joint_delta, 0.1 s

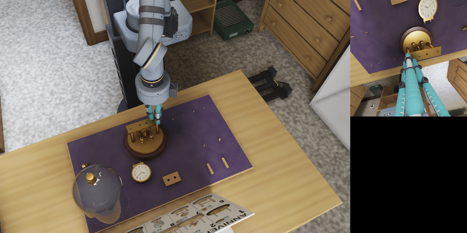R joints -6 34 15 113 -16 61 -71, 493 -127 145, 0 0 -100, 45 -89 0, 17. Torso joints 730. Base. Camera 1005 -293 975, -49 23 -84, 41 91 0

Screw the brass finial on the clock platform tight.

R468546510487499504743483
